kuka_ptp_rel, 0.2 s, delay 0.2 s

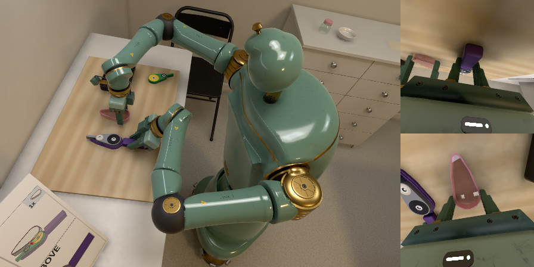R joints 112 43 -95 102 -120 108 39, 535 -206 27, 0 0 -100, -26 -97 1, 57. L joints 102 4 -93 111 80 -111 129, 506 -83 28, 65 -16 -74, 25 97 0, 27. Torso joints 195. Base. Camera 499 437 791, -24 -56 -79, -97 20 16

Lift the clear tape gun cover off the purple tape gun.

R: PTP_REL {A1 -0.12, A2 0.09, A3 -0.04, A4 0.00, A5 -0.05, A6 -0.13, A7 -0.02}
R: GRIP(47.1)
L: GRIP(0.0)
